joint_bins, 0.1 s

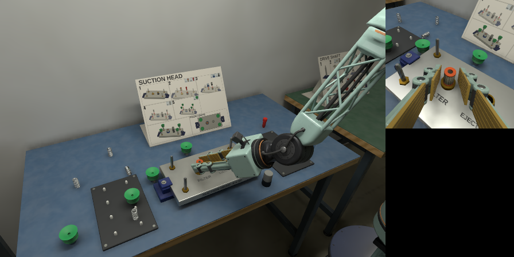R joints 20 38 115 -117 38 -30, 812 -474 91, 39 -72 -58, -88 -47 0, 41. Torso joints 24. Base. Camera 1161 93 707, -39 -72 -57, -88 47 1

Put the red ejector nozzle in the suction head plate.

127 125 130 131 128 126 59 128 128 128 128
